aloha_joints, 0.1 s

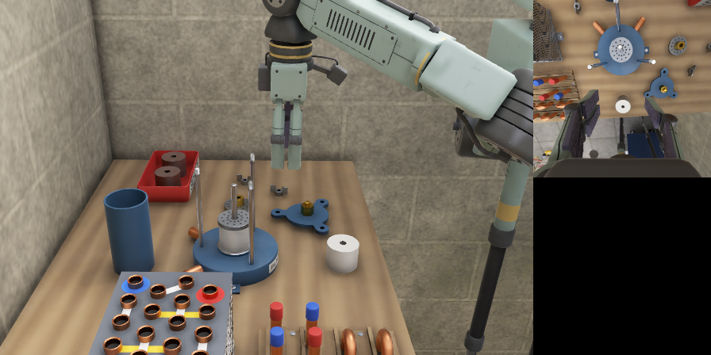R joints -82 110 62 113 -119 -105 -39, 586 130 216, 1 0 -100, -2 -100 0, 73. Torso joints 619. Base. Camera 564 933 568, 6 -89 -45, -100 -7 0
[-1.434, 1.914, 1.090, 1.975, -2.085, -1.839, -0.681, 0.61, 0.619, 0.000, 0.000, 0.000]

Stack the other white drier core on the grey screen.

[-1.552, 1.837, 1.090, 2.175, -2.075, -1.791, -0.729, 0.61, 0.619, 0.000, 0.000, 0.000]
